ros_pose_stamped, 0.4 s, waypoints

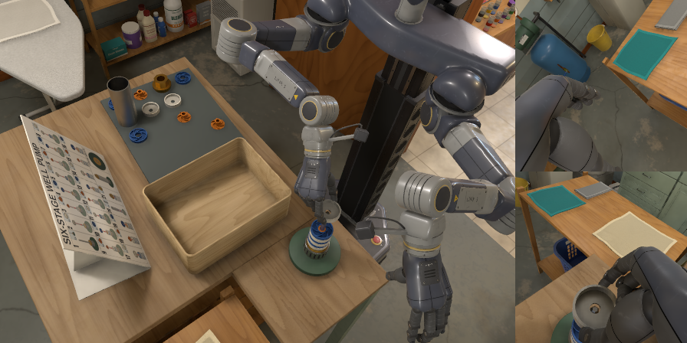R 457 181 235, -15 40 -90, 94 35 0, 35, tips 15 11 124, 15 77 125, 6 45 63, -10 42 56, -22 42 51. L 556 438 331, -1 0 -100, -50 -87 0, 96, tips 15 12 123, 21 -106 124, 4 -106 125, -13 -107 122, -28 -104 102. Base. Camera 965 438 1126, -42 -41 -81, -74 67 5
right_pose: {position: {x: 0.4565, y: 0.1805, z: 0.2352}, orientation: {x: -0.556, y: -0.802, z: -0.123, w: 0.181}}
right_gripper: {position: 0.0346}
right_thumb: {thumb_x: 0.0154, thumb_y: 0.0110, thumb_z: 0.1241}
right_index: {index_x: 0.0148, index_y: 0.0766, index_z: 0.1252}
right_middle: {middle_x: 0.0061, middle_y: 0.0446, middle_z: 0.0629}
right_ring: {ring_x: -0.0102, ring_y: 0.0424, ring_z: 0.0558}
right_little: {little_x: -0.0221, little_y: 0.0417, little_z: 0.0506}
left_pose: {position: {x: 0.5562, y: 0.4381, z: 0.3306}, orientation: {x: 0.966, y: -0.257, z: -0.003, w: 0.001}}
left_gripper: {position: 0.0960}
left_thumb: {thumb_x: 0.0151, thumb_y: 0.0120, thumb_z: 0.1231}
left_index: {index_x: 0.0211, index_y: -0.1057, index_z: 0.1242}
left_middle: {middle_x: 0.0040, middle_y: -0.1062, middle_z: 0.1253}
left_ring: {ring_x: -0.0125, ring_y: -0.1069, ring_z: 0.1216}
left_little: {little_x: -0.0281, little_y: -0.1044, little_z: 0.1022}
base: {forward: 0.0000, left: 0.0000, turn_left: 0.000}

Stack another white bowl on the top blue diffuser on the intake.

right_pose: {position: {x: 0.4566, y: 0.1806, z: 0.2098}, orientation: {x: -0.555, y: -0.802, z: -0.123, w: 0.181}}
right_gripper: {position: 0.0193}
right_thumb: {thumb_x: 0.0160, thumb_y: 0.0236, thumb_z: 0.1228}
right_index: {index_x: 0.0160, index_y: 0.0649, index_z: 0.1235}
right_middle: {middle_x: 0.0061, middle_y: 0.0446, middle_z: 0.0628}
right_ring: {ring_x: -0.0103, ring_y: 0.0426, ring_z: 0.0557}
right_little: {little_x: -0.0215, little_y: 0.0418, little_z: 0.0513}
left_pose: {position: {x: 0.5562, y: 0.4380, z: 0.3307}, orientation: {x: 0.966, y: -0.257, z: -0.003, w: 0.001}}
